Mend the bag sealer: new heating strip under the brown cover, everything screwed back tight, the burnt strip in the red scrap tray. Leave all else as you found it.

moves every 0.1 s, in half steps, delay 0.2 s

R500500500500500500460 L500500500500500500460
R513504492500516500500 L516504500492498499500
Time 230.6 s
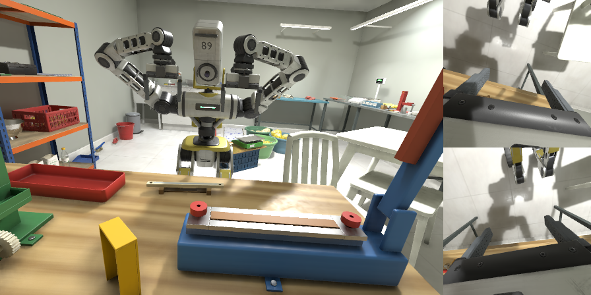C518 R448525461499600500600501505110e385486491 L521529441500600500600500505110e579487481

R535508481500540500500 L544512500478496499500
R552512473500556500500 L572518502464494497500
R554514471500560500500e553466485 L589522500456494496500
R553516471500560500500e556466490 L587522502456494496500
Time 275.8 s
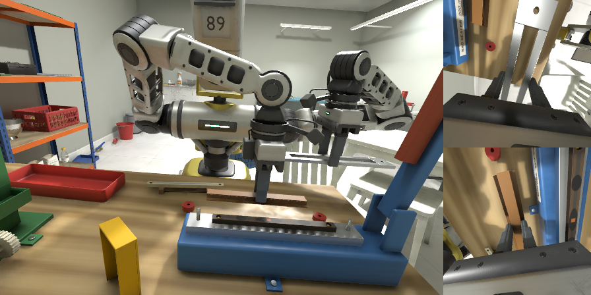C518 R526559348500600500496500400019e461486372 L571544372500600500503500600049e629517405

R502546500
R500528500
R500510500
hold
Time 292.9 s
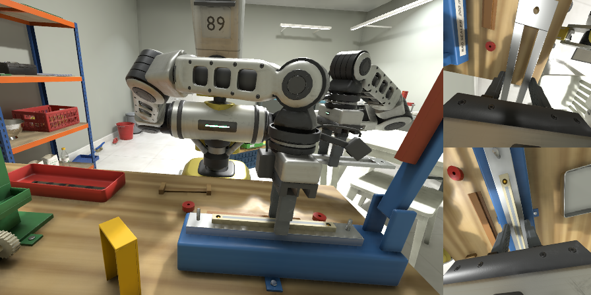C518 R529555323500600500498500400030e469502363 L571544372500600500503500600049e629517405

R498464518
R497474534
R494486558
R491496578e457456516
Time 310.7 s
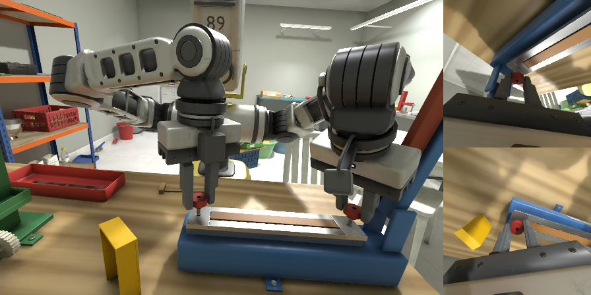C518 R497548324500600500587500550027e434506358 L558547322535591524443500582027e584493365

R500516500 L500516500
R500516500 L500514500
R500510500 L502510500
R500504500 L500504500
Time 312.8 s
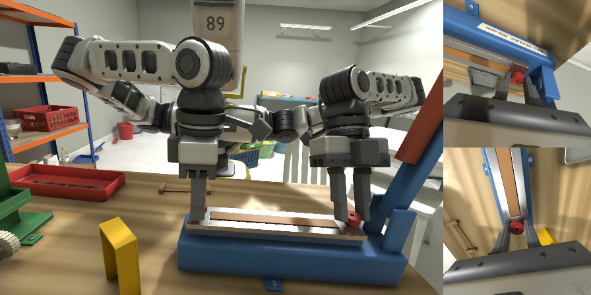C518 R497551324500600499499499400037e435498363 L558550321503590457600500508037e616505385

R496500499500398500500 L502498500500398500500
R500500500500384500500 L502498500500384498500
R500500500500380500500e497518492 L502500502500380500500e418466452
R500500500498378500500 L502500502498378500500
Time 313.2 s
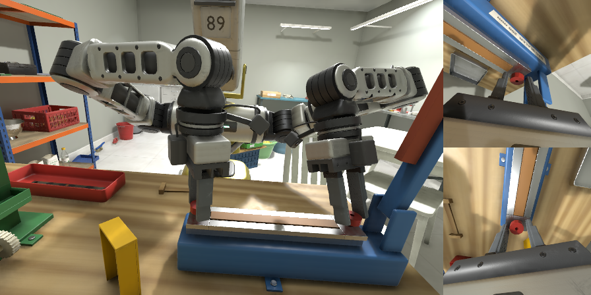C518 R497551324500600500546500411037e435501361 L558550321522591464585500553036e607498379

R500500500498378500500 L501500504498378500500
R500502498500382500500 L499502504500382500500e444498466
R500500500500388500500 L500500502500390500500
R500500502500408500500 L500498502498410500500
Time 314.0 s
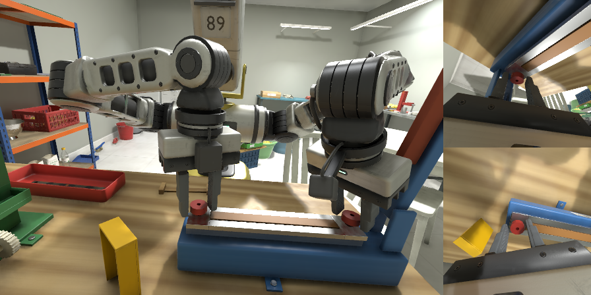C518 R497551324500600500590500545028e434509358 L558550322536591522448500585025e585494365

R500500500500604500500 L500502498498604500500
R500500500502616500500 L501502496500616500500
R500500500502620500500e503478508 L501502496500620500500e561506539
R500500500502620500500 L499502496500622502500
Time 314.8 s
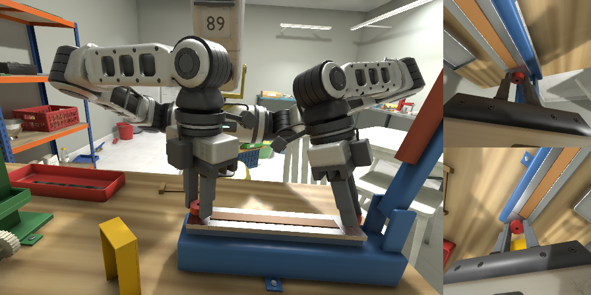C518 R497551324501600500562500421026e434502361 L558550322529591469574500568025e604496377

R502500498500562500511e507484507 L498502500500560500511
R502500498500512500500 L500502500500512500500
R500500500500464500500 L500502500500464500500
R498500500500424500500 L500500498500424500500e452458469
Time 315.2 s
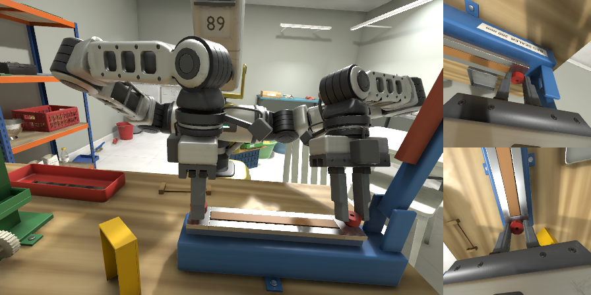C518 R497551324500600500500500400037e435498362 L558550321504591458600500508027e616504385

R498500500500398500500 L502500500500398500500
R498500500500386500500 L504498503500384500500
R498500500500380500500e495518491 L502500502500380500500e420464452
R500500500498378500500 L502500502500378500500
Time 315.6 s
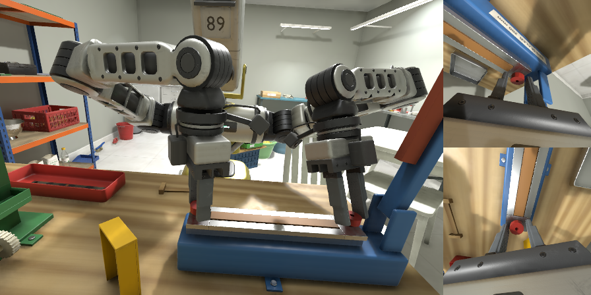C518 R497551324500600500546500411036e435501361 L558550321522591464585500553036e607498379

R500500500498378500500 L502500502500378500500
R500502500500382500500 L502500502500382500500e444498468
R500502500500388500500 L500500502498388500500
R500500500500408500500 L498498502498410500500
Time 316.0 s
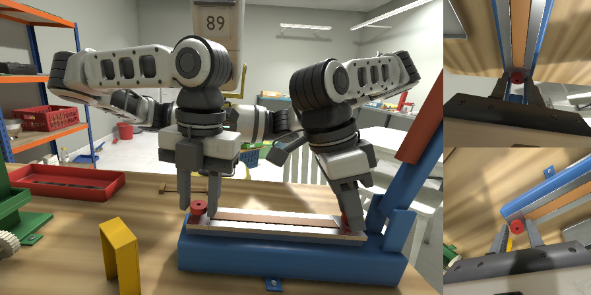C518 R497551324500600500598500480036e434505359 L558550322542591496512499599036e592493369

R500500500498438500464e500502498 L500500502500440500464
R502500500500488500500 L500500500500488500500
R500498500500536500500 L500502500498536500500
R500498500500578502500 L502502498498578500500
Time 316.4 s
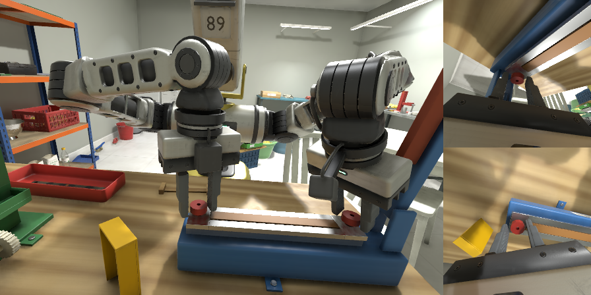C518 R497551324500600500590500545035e433508358 L558550322536591522448499585028e585494365

R500498500500604502500 L500502498500604500500e533490525
R500498500502616500500 L501502496500616500500
R500498500502620500500e503478510 L501502496500620500500
R500498500502620500500 L501502496500620500500
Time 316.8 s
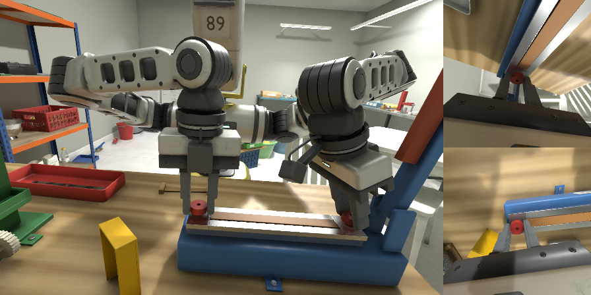C518 R497551324500600500600500498027e434506359 L558550322542591503493500600027e589493368

R500498500502620500500 L498502498500620500500e578526547
R502498500502620500500 L498502498500618500500
R502498500502614500500 L498502498502612500500
R502498500502592500500 L498502498502590500500e559542541
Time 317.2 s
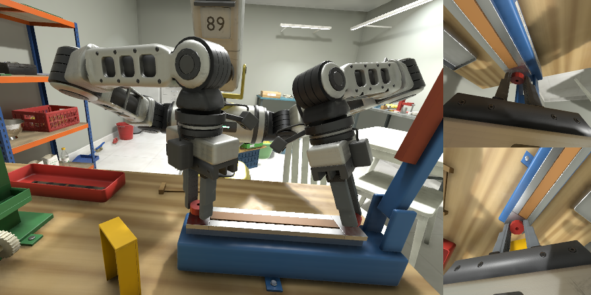C518 R497551324500600500562500421027e434502361 L558550322529590469574500568027e604496377

R502498500502566500500 L498502500500566500500
R502498498502534500500 L500502500500536500500
R502498498502512500500
hold
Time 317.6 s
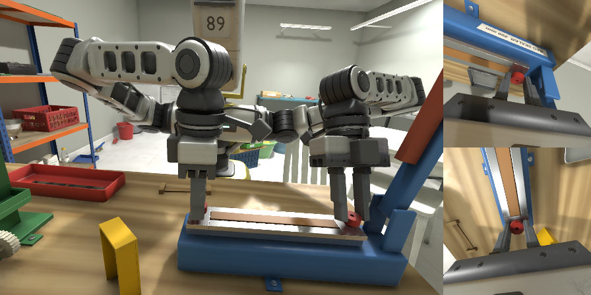C518 R497551324500600499498499400027e435499362 L558550321503591458600500507027e616505385

hold
R502498498500476500510e500500500 L500502500500476500510
R502498498500448500509 L500502500500448500509
R500500500500418500500 L502502500502420500500e450458467
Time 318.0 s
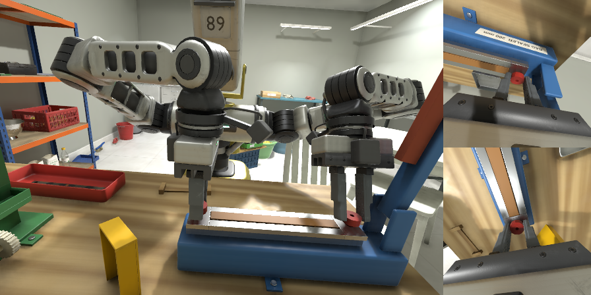C518 R497551324500600500493500400027e435499362 L558550321501590457600500501027e617506386

R498502500500398500500 L502500500500398500500
R498502500500386500500 L502498500500384500500
R498500500500380500500e497516492 L502498500500380500500e422466453
R500500500500378500500 L502500502500378500500
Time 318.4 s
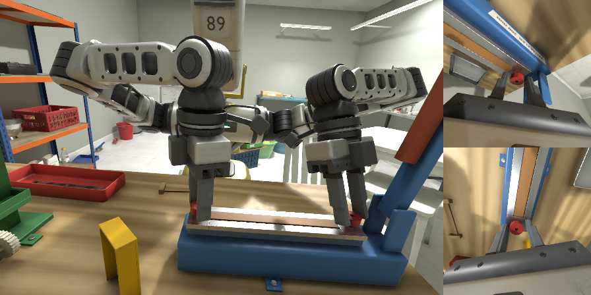C518 R497551324500600499546499411036e434501361 L558550322523591465585500553037e607498379

R500500500500378500500 L499500504498380500500
R500502500500382500500 L502500502498382500500e444498468
R500500500500388500500 L500500502500388500500
R500500500498408500500 L500500502500410500500
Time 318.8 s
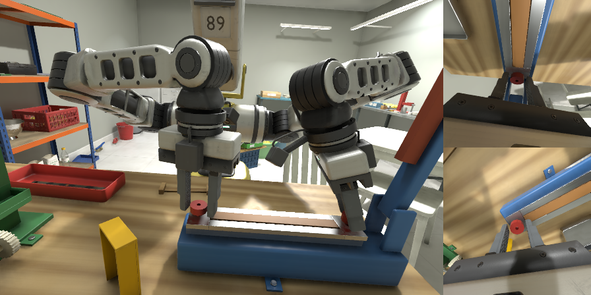C518 R497551324500600500598500480036e434505359 L558550322542591495512500599036e592493369

R502500500498438500464 L500500502500440500464
R500500502500488500500e500494502 L500500500498488500500
R500500500500536500500 L500500498498536500500
R500500500500578502500 L502502498500578500500e518488517
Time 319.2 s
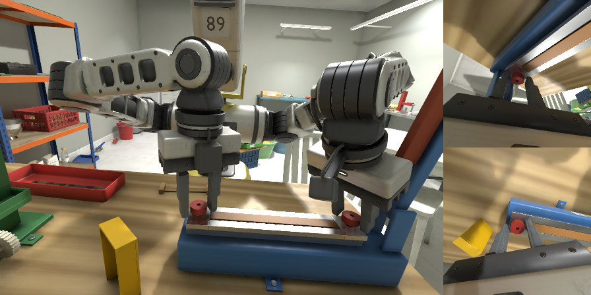C518 R497551324500600500590500544028e433509358 L558550322536591522448499585034e585495365

R500500500502604500500 L500502498500604500500
R500500500502616500500 L500502498500616500500
R500500500502620500500 L501502496500618500500
R500500500500620500500e503478510 L501502496500620500500e571514544
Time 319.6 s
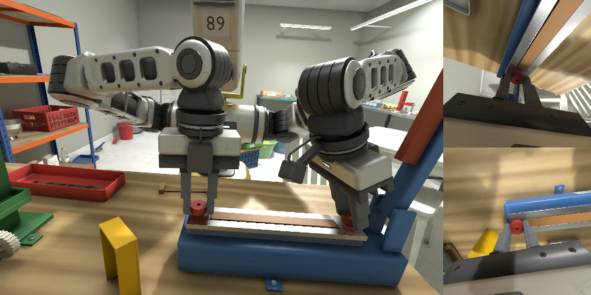C518 R497551324500600500600500498026e434506359 L558550322542591503494500600026e589493368

R500500500500620500500 L498502498500620500500
R502500500502618500500 L498502498500618500500
R502500500502612500500 L498502498500612502500e574546549
R502500500500592500500 L498502498500590502500
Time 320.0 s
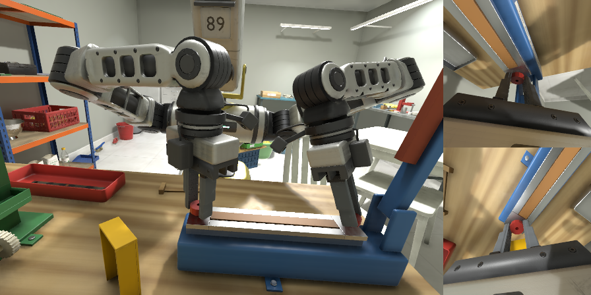C518 R497551324500600500562500421026e434502361 L558550322529591469574500568026e603496377

R500500498500562500511 L498502500500560500510
R500500498500512500500 L500502500500512500500
R500500500500464500500e500500500 L502500500500464500500
R500500500500424500500 L502500498500422500500
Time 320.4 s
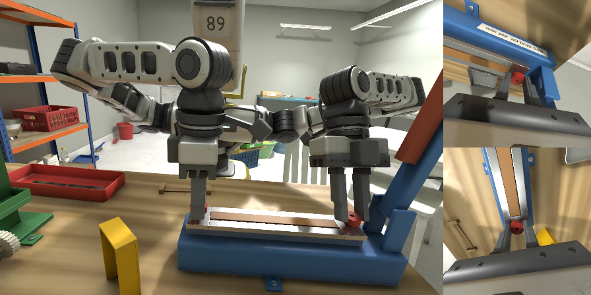C518 R497551324500600500500500400030e435499362 L558550321504591458600500508031e616504385

R500500500498398500500 L502500500500398500500e431450456
R498500498498386500500 L502500500500384500500
R498500500500380500500 L502498502500380500500
R500500500500378500500 L502500502500378500500e425478455
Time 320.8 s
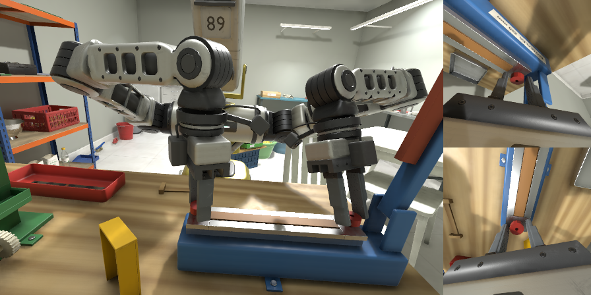C518 R497551324500600500546500411036e435501361 L558551321522591464585500553036e607498379

R500500500500378500500 L502500502500378500500
R500500500498382500500 L499500504500382500500
R500502500498388500500e501512496 L499502504500390500500e457506472
R500500500500408500500 L500500502498410500500
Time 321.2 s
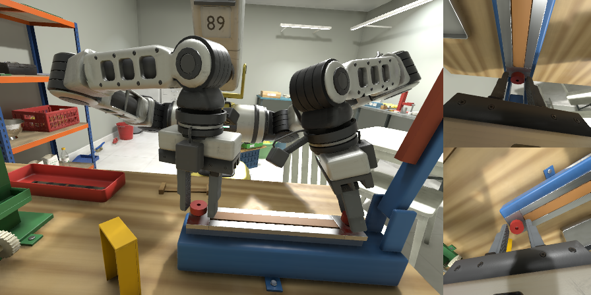C518 R497551324500600500598500480036e434506359 L558550322542591496511500599036e591493369

R500500500500438500464 L498498500498438500464
R500500500500488500500 L500500500500488500500
R498500500500536502500 L502502500500538500500
R500500500500578502500 L502502498500578500500
